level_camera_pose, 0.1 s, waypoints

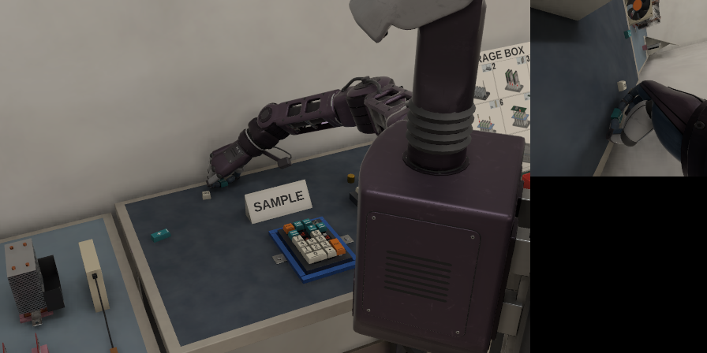R -130 757 1211, -30 87 40, -83 -3 -55, 9, tips 14 23 90, 15 52 91, 6 37 62, -8 34 55, -18 33 50. Base. Camera 758, -2 52 85, 100 4 0
R467689553470587540417497445009t500500500i500500500m500500500r500500500l500500500 B500500500

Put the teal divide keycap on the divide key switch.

R467689553470587540417497445005t500504500i500497500m500500501r500500501 B500501500
